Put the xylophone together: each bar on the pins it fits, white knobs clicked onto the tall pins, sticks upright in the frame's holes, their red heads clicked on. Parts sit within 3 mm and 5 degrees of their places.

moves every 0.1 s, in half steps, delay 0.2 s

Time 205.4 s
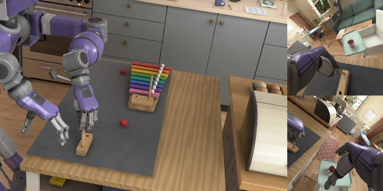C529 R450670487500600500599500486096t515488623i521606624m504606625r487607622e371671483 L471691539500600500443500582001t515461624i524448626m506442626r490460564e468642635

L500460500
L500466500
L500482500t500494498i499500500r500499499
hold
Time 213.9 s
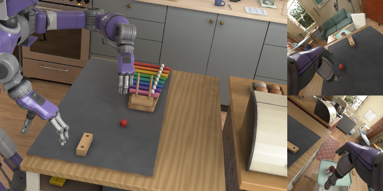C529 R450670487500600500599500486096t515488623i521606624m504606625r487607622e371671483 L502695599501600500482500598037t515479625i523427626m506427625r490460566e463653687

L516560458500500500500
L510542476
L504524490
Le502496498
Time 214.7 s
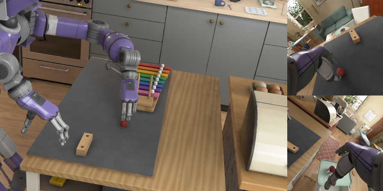C529 R450670487500600500599500486096t515488623i521606624m504606625r487607622e371671483 L506709589500600500482500598037t515479625i523427626m506427625r490460566e466660677

L500532502t500493500i500506500m500505500
L500526502i500506500m500505500
L500516500t500495500i500506500m500505500
Lt500495500i500506500m500505500
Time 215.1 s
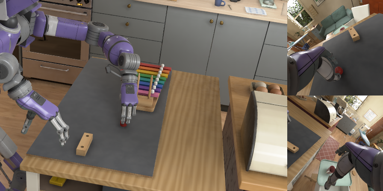C529 R450670487500600500599500486096t515488623i521606624m504606625r487607622e371671483 L506715589500600500482500598026t515473625i523432626m506432626r490460566e466663676

Lt500500499i500502500m500506500
Lt500497499i500503499m500501499
Lt501492498i500504498m500502498r500500498
Lt501489498i500504499r500500497
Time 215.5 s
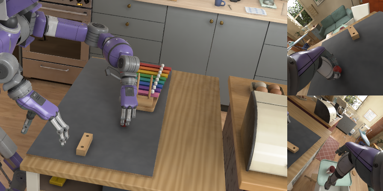C529 R450670487500600500599500486096t515488623i521606624m504606625r487607622e371671483 L506716589500600500482500598022t515473624i524436626m506435626r490460566e466663676

L500496502m500503499r500500497
L504480508t501491498i499505499r500500497
L512460518t501492498m500504499r500500497
L522442534r500500497
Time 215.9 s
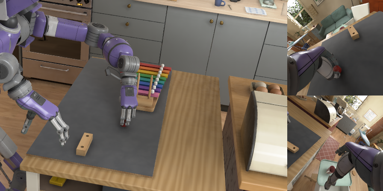C529 R450670487500600500599500486096t515488623i521606624m504606625r487607622e371671483 L506715590500600500482500598021t515470624i524435626m506434625r490460563e466663677

L532432548r500500497
L536428556i499506498r500500497e496464522
L536432556t501491497m500505498r500499497e496464518
L536432558e496468516
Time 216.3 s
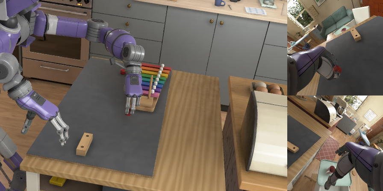C529 R450670487500600500599500486096t515488623i521606624m504606625r487607622e371671483 L511702598500600500482500598021t515471624i524435626m506434625r490460559e465656681

L536434558e498470510
L538430560t501490498r499499499e498470506
L536430558e500468500
L538432558t502489498r500498499e500464496
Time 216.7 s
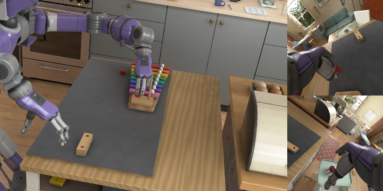C529 R450670487500600500599500486096t515488623i521606624m504606625r487607622e371671483 L519687611500600500482500598021t515471624i524436625m507435625r490459557e464650684

L538438558t502489497
L532460552
L526486542t501488497i499506499
L516504526
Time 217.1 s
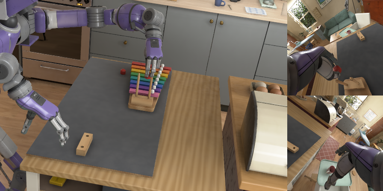C529 R450670487500600500599500486096t515488623i521606624m504606625r487607622e371671483 L527673623500600500482500598020t515471624i524436625m507435625r490457556e465643682

L506512506
L500510500
hold
hold
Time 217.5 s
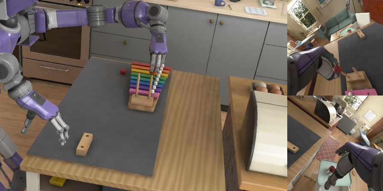C529 R450670487500600500599500486096t515488623i521606624m504606625r487607622e371671483 L530674628500600500482500598020t515470624i524435626m507435625r490457556e465644682

hold
L500504500
L500508500
L500510500
L500510500
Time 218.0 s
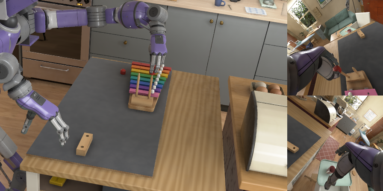C529 R450670487500600500599500486096t515488623i521606624m504606625r487607622e371671483 L530675628500600500482500598020t515470624i524435626m507435625r490457556e465644682

L500508500
hold
hold
L500504500t501486496i498509497m499506498
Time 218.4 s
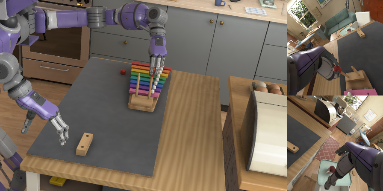C529 R450670487500600500599500486096t515488623i521606624m504606625r487607622e371671483 L530676628500600500482500598020t515470624i524436626m507435625r490457556e465645683

L500508500t502478493i498513496m499510497r500500501
L500514500t503475491i498514495m499511496
L500518502t504474491m500511496
L502522502r500500499
L502524502
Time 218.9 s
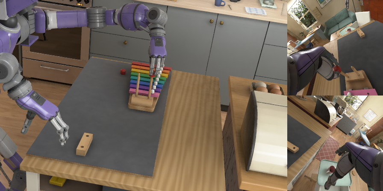C529 R450670487500600500599500486096t515488623i521606624m504606625r487607622e371671483 L530677628500600500482500598019t515470624i524437625m506436625r490457556e465646683

hold
hold
hold
L500508500
